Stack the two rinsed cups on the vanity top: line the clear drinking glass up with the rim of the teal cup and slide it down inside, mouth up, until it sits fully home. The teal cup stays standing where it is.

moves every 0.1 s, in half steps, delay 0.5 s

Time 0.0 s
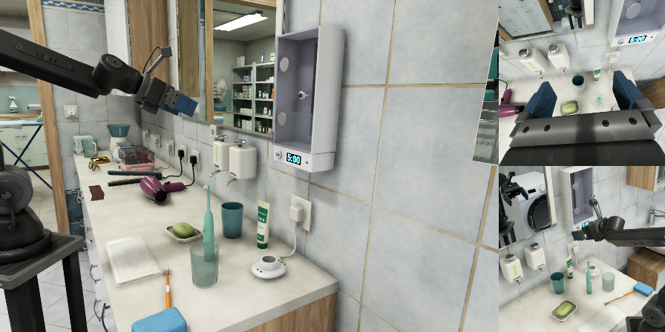C514 R461512450577545546553496415094

hold
R500508492500504503500
R501518480498508507500
R500532465498514513500
R501544453498520518500
R500554446497526521500
R501558445497526524500
R501562448497526524500
R501564450497526524500
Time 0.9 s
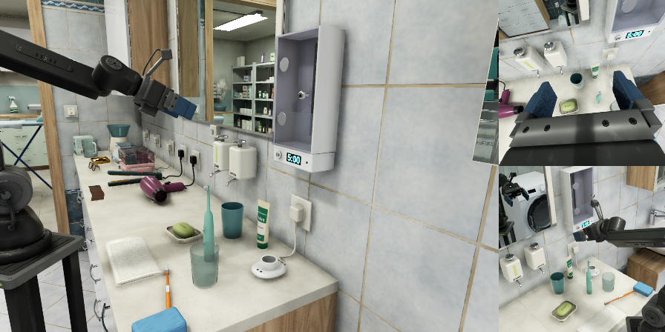C514 R461514448577547544551497414094

R502568455496528522500
R504568459497528524500
R506572465497526524500
R509572471497526524500
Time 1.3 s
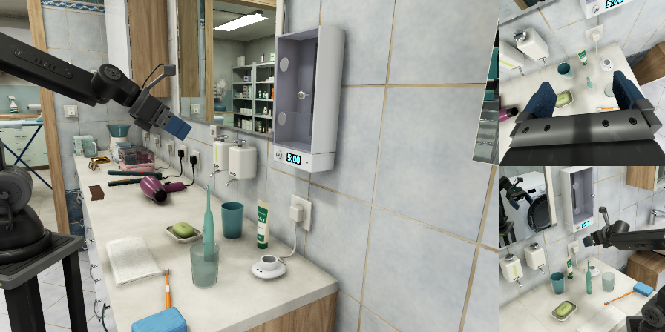C514 R462526436575560529534503406094

R510574475496526522500
R514574479496526522500
R516574482496526522500
R519574485499526523500
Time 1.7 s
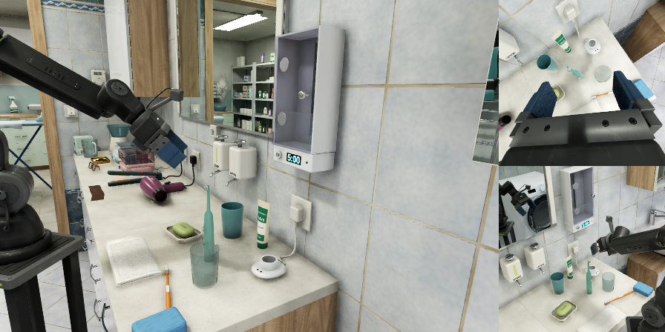C514 R462538428569571515517505402094

R521572487497524521500
R522572488498520518500
R523562493499514511500
R522550494
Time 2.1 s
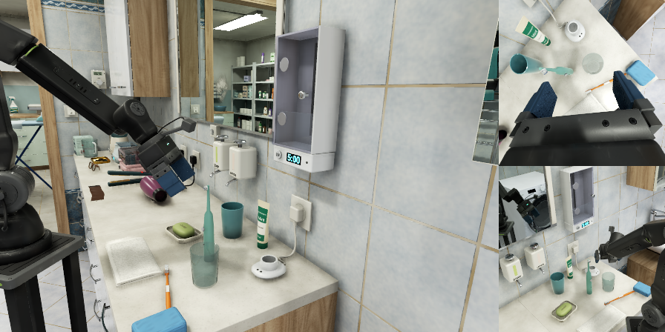C514 R465556422555583500494504400094

R513530496
R504512499
hold
R500500500
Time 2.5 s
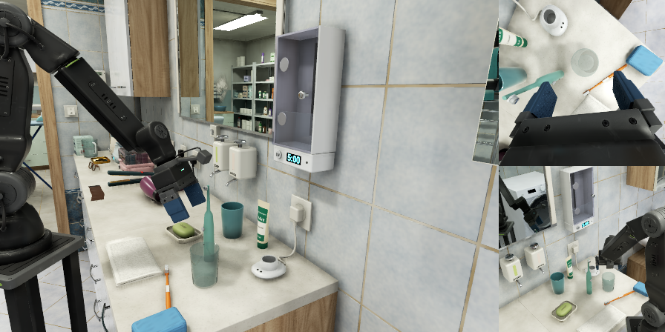C514 R469571419542590491478500402094

hold
R501504499499500501500
R510518496
R519532494
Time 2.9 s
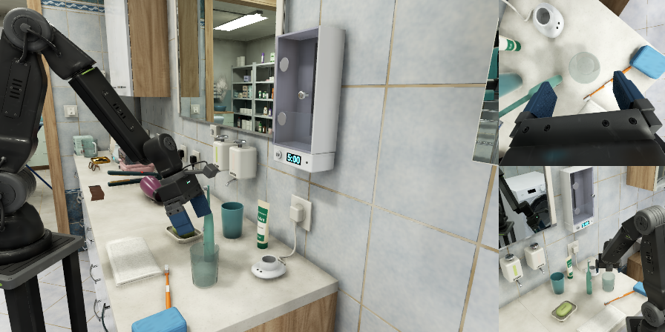C514 R471576419541591491477501403094

R526546490
R529550490
R525546491
R516536494
R512528495
R509522498
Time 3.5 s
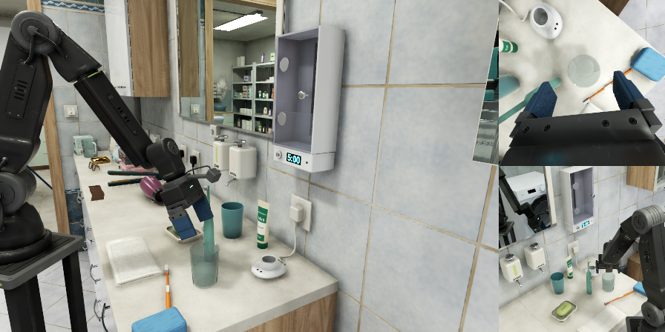C514 R473580418541591490477500403094

R506512500
hold
hold
R500500500500500500460
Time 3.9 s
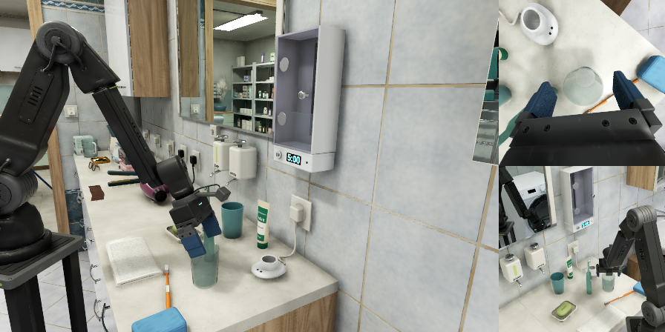C514 R478590416541591490476500403094

R500500500500500500460
R500500500500500500460
hold
R500500500500500500460
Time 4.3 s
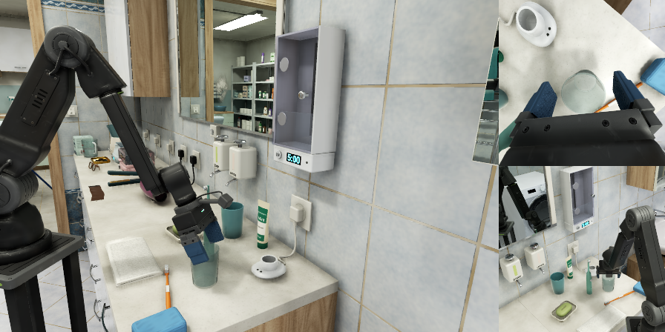C514 R479593416541591490476500403094

R500500500500500500460
R500500500500500500460
R500500500500500500490
R500500500500500500490
R500488500500498500490
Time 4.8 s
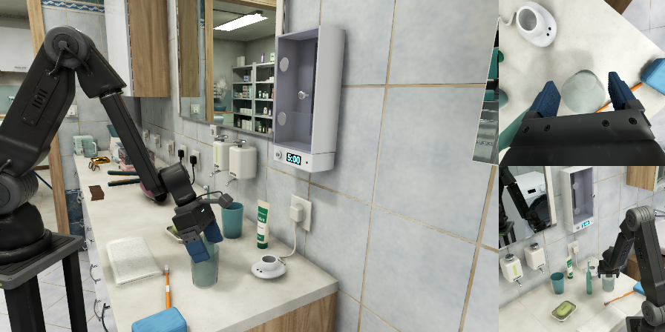C514 R479593416541591490476500403076

R500468500
R500452500500496500500
R497444500499494499500
R494438503499494499500
R490428507500492500500
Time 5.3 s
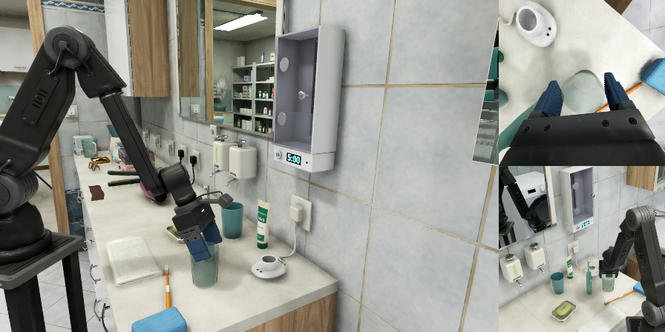C514 R479593416541591490476500403069

R485416511501490501500
R479404516500486500500
R471398521500484500500
R462398529500480500500
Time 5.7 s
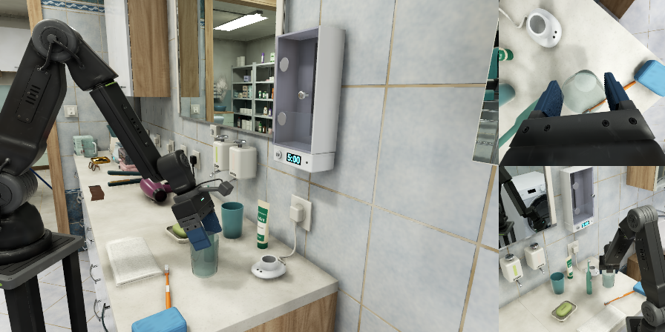C514 R479584416541591491479500402069

R456402537499478501500
R449410548499472501500
R449420560500468500500
R451440574500466500500
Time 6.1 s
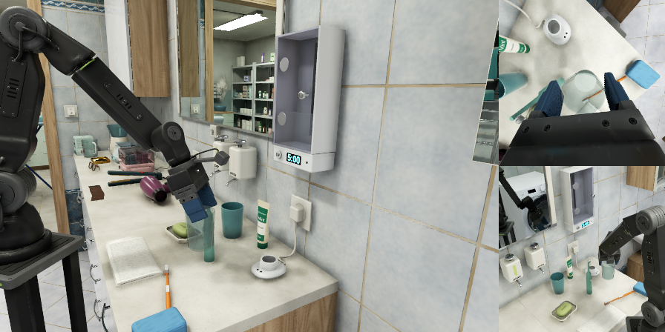C514 R477569417542591494485500401069

R461462589500464500500
R482492600501462501500
R506516602501464501500
R532540598500470500500
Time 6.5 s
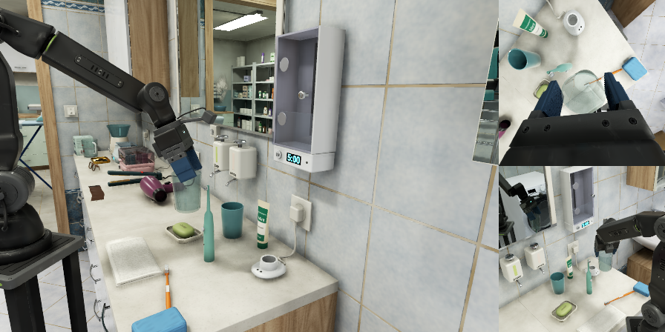C514 R467546426542591501503500400069

R553552589500476500500
R568558579500482500500
R576558569500486500500
R578558559501490499500
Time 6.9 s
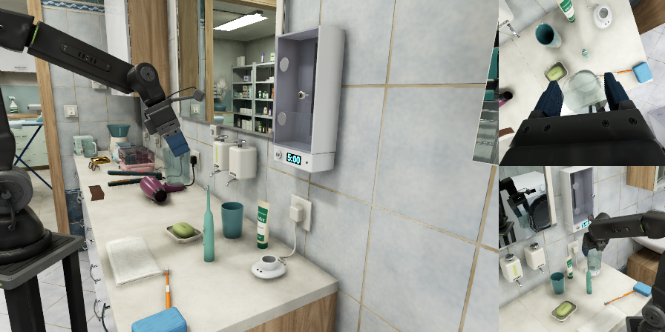C514 R459537443541591512528500404069

R572552551501492499500
R558540537499494499500
R540528523499496499500
R521514511
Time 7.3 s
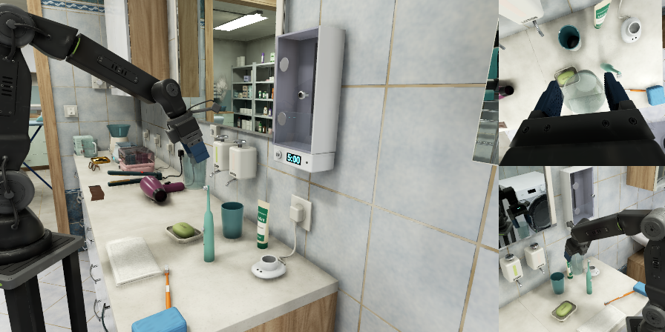C514 R469546462537591519546500411069

R508506503
hold
hold
R511504515506500495500
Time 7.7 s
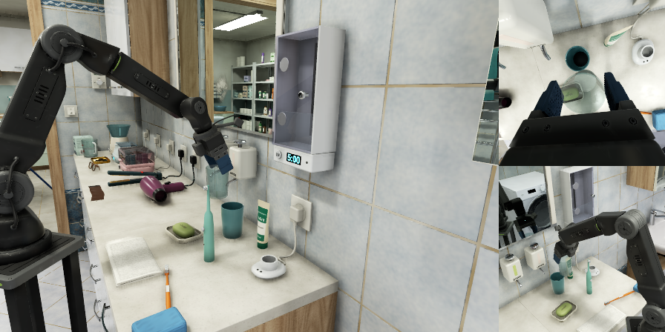C514 R483557473536591522551500414069

R521510529513500491500
R522522534515500489500
R518532529512500489500
R510546518507500493500
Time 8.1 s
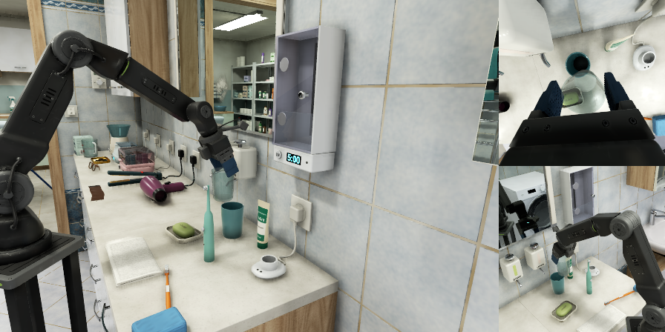C514 R485558474536591522552500415069

R504552507
R503556503499500501500
R504556504496500504500
R505548506493500507500
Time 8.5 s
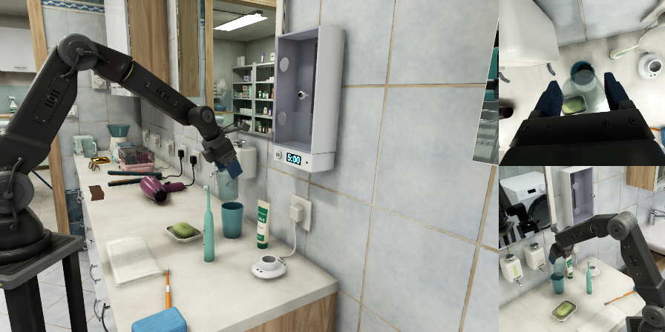C514 R489561479541587528552503415069

R507536507488500511500
R505530506487500509500
R504528504490500507500
R501526501
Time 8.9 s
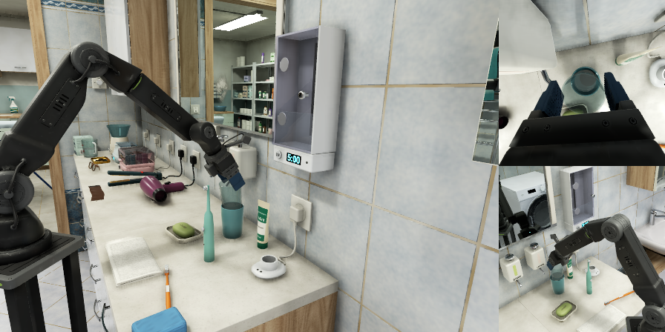C514 R490571481543585530552504415069

R501522501499500501500
R500514500
hold
hold
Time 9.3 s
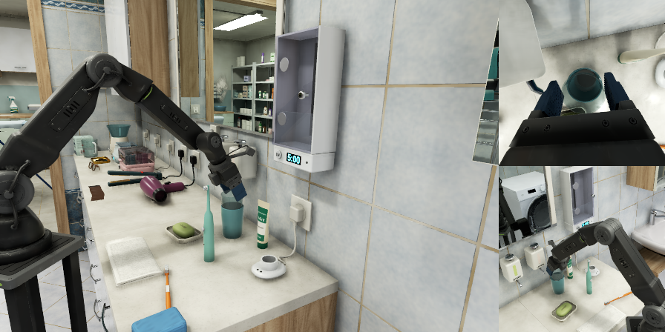C514 R492580483538589524552501415069

hold
R500504500
R500508500
R500508500
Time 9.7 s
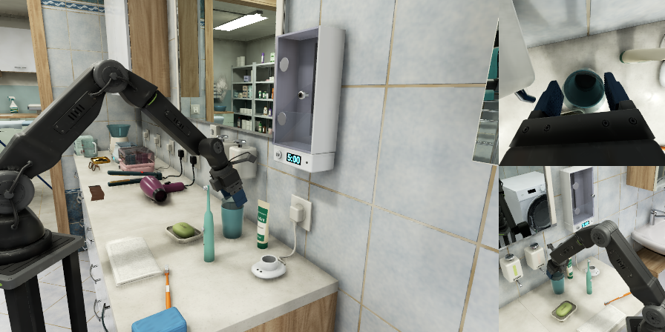C514 R492585483536591522552500415069

hold
hold
R500502500500500500510
R499498499500500500508
R489484494
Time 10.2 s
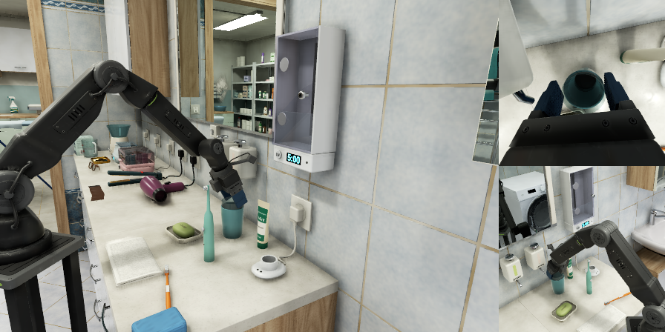C514 R492586483536590522552500415069

R477466486
R466448480
R459438475
R456432472
R456432472499500501517
R464446478
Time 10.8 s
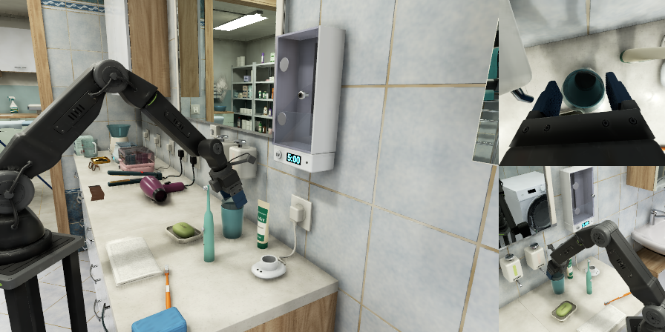C514 R491585483536591522552500415077

R475464485
R488484492
hold
hold
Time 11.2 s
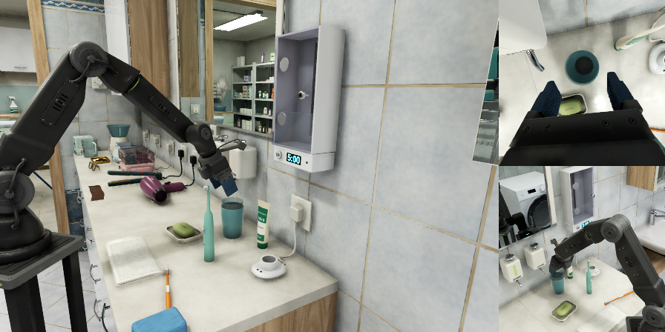C514 R483572478537590522552500415077

hold
hold
hold
hold
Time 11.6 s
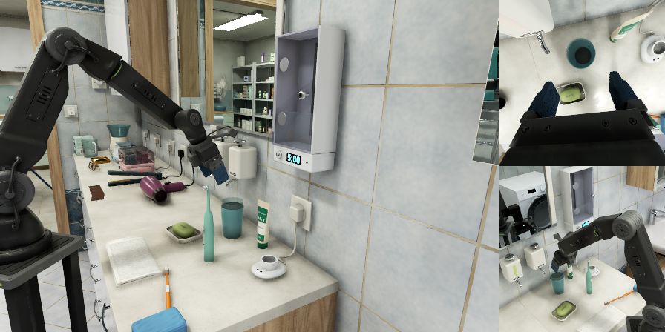C514 R477564474536591522552500415088

hold
hold
hold
hold
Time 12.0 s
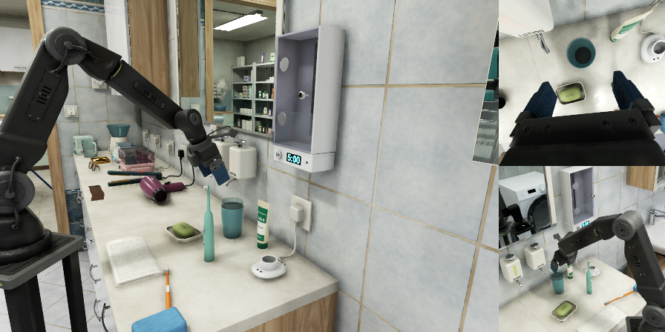C514 R477564474536591522552500415094

hold
hold
hold
hold
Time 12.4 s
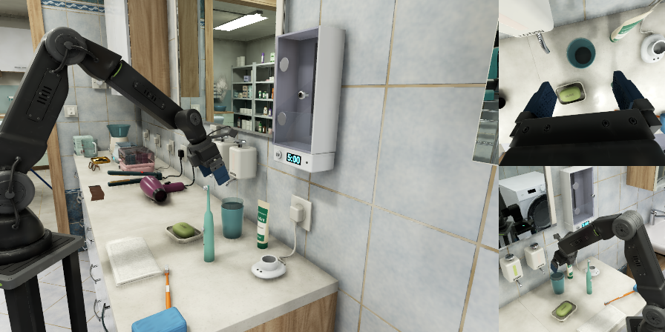C514 R477564474536591522552500415094

done
